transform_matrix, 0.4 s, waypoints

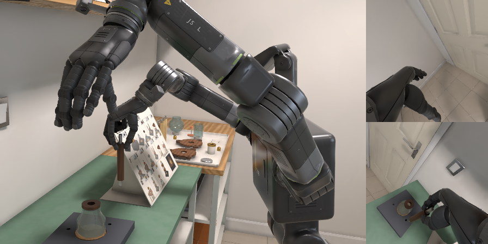R 519 52 284, 3 -1 -100, 100 9 3, 11, tips 15 33 124, 24 59 126, 6 60 124, -11 43 56, -22 42 51. L 520 483 466, 0 0 -100, -47 -88 0, 96, tips 15 12 123, 21 -106 124, 4 -106 125, -13 -107 122, -28 -104 102. Base. Camera 404 1067 597, -5 -97 -23, -100 4 6
right matrix: -0.088 0.996 0.027 0.519 0.996 0.088 -0.007 0.052 -0.009 0.026 -1.000 0.284; gripper: 0.011; thumb: 0.015 0.033 0.124; index: 0.024 0.059 0.126; middle: 0.006 0.060 0.124; ring: -0.011 0.043 0.056; little: -0.022 0.042 0.051
left matrix: 0.881 -0.472 0.003 0.520 -0.472 -0.881 0.001 0.483 0.002 -0.003 -1.000 0.466; gripper: 0.096; thumb: 0.015 0.012 0.123; index: 0.021 -0.106 0.124; middle: 0.004 -0.106 0.125; ring: -0.013 -0.107 0.122; little: -0.028 -0.104 0.102
base: 0.000 0.000 0.000

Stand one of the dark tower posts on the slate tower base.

right matrix: -0.088 0.995 0.042 0.566 0.996 0.088 -0.002 0.132 -0.006 0.042 -0.999 0.245; gripper: 0.000; thumb: 0.018 0.055 0.117; index: 0.021 0.047 0.122; middle: 0.005 0.051 0.120; ring: -0.011 0.043 0.055; little: -0.021 0.041 0.052
left matrix: 0.881 -0.473 0.003 0.519 -0.473 -0.881 0.002 0.483 0.002 -0.004 -1.000 0.466
